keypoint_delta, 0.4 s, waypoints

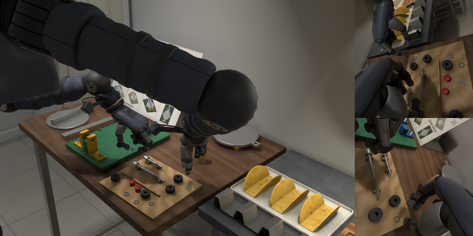R 30 617 906, 0 100 0, -3 0 100, 19, tips 15 30 124, 23 63 125, 7 64 125, -10 40 66, -22 39 59. L -122 598 956, 0 100 0, -96 0 27, 13, tips 17 -27 106, 17 -67 108, 6 -43 74, -10 -40 67, -21 -39 59. Base. Camera 699, 0 46 89, 100 0 0

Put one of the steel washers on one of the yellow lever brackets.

R507502497501500505501500496t500500500i500500500m500500500r500500500l500499500 L513546390499499509502499491t500500500i500500500m500500501r500500500l500500500
